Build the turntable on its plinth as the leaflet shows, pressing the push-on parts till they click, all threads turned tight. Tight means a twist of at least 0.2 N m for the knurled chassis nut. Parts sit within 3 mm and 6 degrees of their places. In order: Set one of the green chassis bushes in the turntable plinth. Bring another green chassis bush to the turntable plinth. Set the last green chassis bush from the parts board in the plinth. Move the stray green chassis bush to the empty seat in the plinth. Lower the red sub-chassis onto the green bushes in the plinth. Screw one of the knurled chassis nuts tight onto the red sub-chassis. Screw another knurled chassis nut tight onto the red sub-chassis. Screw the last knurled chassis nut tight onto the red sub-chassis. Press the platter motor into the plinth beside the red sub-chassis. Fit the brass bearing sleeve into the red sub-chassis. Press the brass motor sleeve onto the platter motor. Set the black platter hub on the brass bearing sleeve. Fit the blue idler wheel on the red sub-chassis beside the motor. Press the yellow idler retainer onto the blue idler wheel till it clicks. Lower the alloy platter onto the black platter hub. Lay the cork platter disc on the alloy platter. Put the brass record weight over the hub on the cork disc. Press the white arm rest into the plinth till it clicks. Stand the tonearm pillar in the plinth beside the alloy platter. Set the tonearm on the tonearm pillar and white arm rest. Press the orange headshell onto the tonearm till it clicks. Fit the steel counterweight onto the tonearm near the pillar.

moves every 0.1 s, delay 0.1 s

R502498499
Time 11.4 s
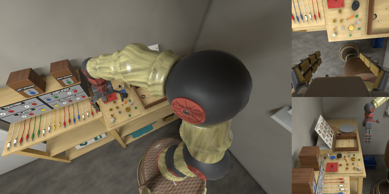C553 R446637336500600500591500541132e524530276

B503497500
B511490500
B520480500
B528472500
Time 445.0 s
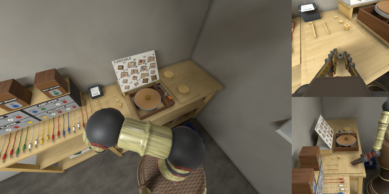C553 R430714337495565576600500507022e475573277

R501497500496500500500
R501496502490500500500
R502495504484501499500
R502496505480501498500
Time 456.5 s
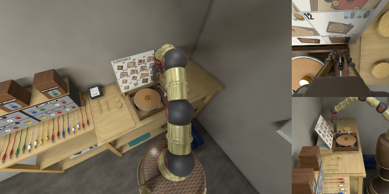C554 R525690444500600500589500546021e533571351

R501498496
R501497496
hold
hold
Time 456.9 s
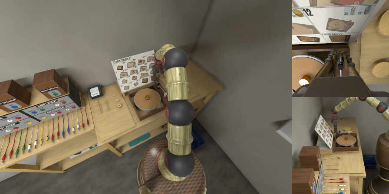C554 R526690443500600500589500546021e533570350

hold
hold
R499498498
hold
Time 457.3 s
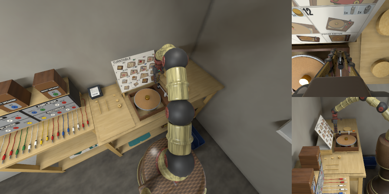C554 R526690443500600500589500546021e533570350

R501498496
R503498492
R504499490
R504498489
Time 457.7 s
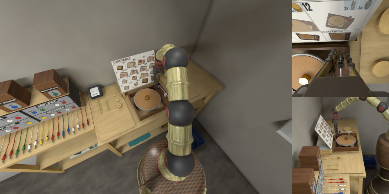C554 R527690440500600500589500546021e534569349

R503498491
R502499494
hold
R500498498
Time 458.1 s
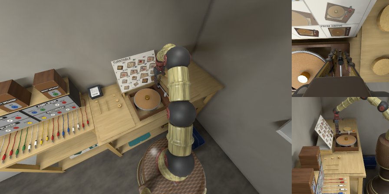C554 R528690439500600500589500546021e534567348

hold
hold
R499498498500500500518
hold
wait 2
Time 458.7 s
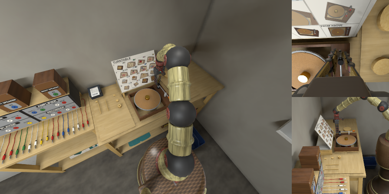C554 R528690438500600499589500546023e534567348

hold
hold
R500496498
R500486498
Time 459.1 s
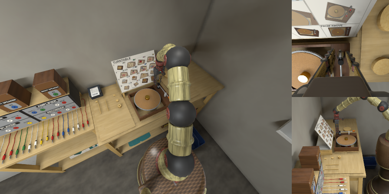C554 R528690438500600499589500546039e534567348

R502475498
R508466495
R518465490
R531469486
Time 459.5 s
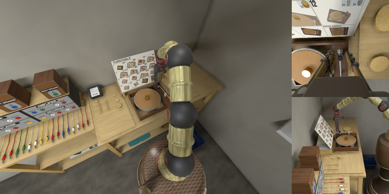C554 R531679437500600500589500546039e537561342

R541477482
R546482480
R545485480
R537488483
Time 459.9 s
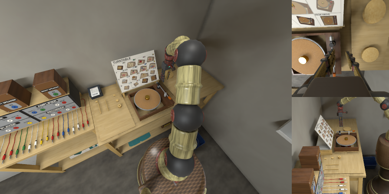C554 R549670430499600500589501546039e545554335

R526490487
R514494492
R506496496
hold
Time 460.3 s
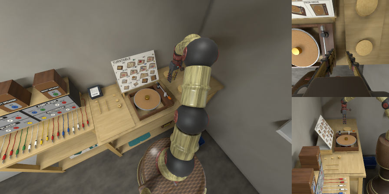C553 R558667426499600500589501546039e547552332

hold
hold
hold
hold
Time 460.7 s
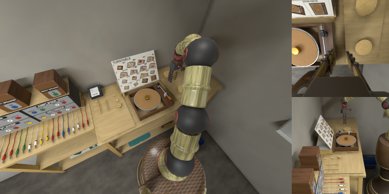C554 R559667426500600499589500546039e548552332

hold
hold
hold
hold
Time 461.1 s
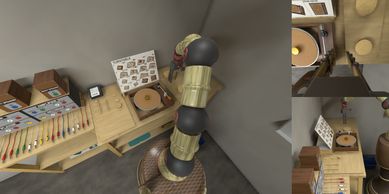C554 R559667426500600499589500546039e548552332

hold
hold
hold
hold
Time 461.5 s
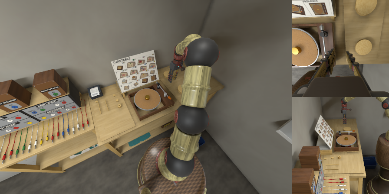C554 R559667426500600499589500546039e548552332

done
